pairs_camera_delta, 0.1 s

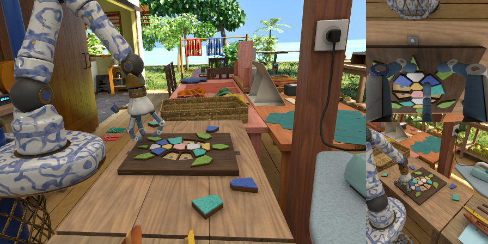R -130 55 895, 13 95 28, 57 -31 76, 45, tips 0 -31 133, 26 15 132, -27 15 132. Base. Camera 348, -4 -96 -28

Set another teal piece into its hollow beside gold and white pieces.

position x=+1 y=-22 z=+56 rotation rx=+0.2 ry=+0.2 rz=+1.2 grip=+1 thumb thumb_x=+0 thumb_y=+0 thumb_z=+1 index index_x=+0 index_y=+0 index_z=+0 middle middle_x=+0 middle_y=+0 middle_z=+0
